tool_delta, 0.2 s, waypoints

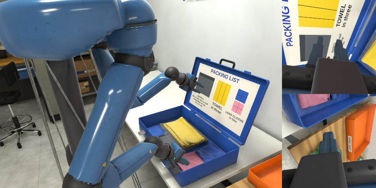R 154 667 658, 65 70 28, 64 -71 28, 0. L 304 483 1028, 75 58 32, -53 82 -23, 27. Base. Camera 850, -3 43 90, 100 7 0

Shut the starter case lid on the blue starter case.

R500500500 L500500500
